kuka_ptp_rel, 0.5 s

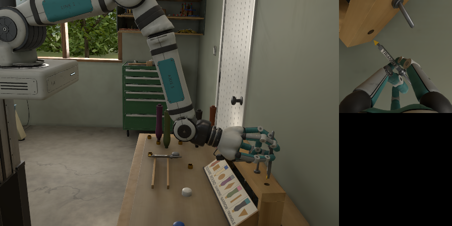R joints 8 65 97 1 -58 0, 795 -110 1081, 96 -16 -25, 24 -4 97, 54, tips 0 28 100, 11 -3 149, 23 31 146, -23 31 146, -10 -2 148. Torso joints 938. Base. Camera 494 -889 1418, 1 96 -27, 100 -1 3

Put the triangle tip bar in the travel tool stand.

PTP_REL {A1 0.03, A2 0.53, A3 -0.54, A4 -0.04, A5 0.02, A6 0.01}
